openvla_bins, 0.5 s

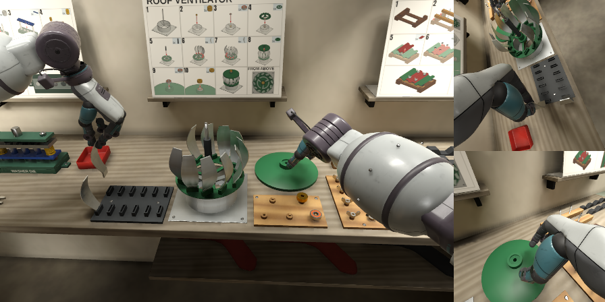R 220 20 879, -33 49 81, 75 -38 54, 38, tips 21 18 153, 22 98 154, 8 54 93. L -342 -25 779, -41 74 53, -89 -21 -39, 0, tips 22 -47 153, 25 -64 155, 9 -54 89. Base. Camera 574, -3 -84 -55

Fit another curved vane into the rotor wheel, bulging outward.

128 128 128 128 128 128 82 128 128 128 128 128 128 128 128 128 208 106 119 151 145 83 0 128 127 128 128 128 128 128 128 123 128 128 128
